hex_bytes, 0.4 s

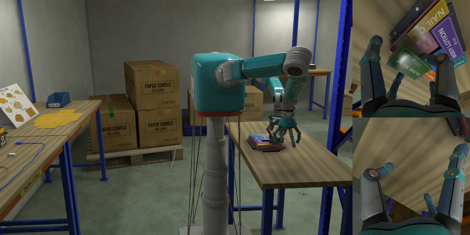R 518 544 1481, 1 100 -1, 100 -1 2, 91, tips 0 -52 123, 94 0 111, 0 52 123, -96 0 109. L 539 586 1703, -1 99 15, -100 0 -8, 49, tips 0 32 123, 75 0 122, 0 -31 123, -75 0 122. Base. Camera 660, -1 27 96, 100 3 0

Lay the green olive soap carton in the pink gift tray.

80080080080080080046980080080080080080080080080080080080084082180281A807877BA6800800800800800800800800800800800800800800800
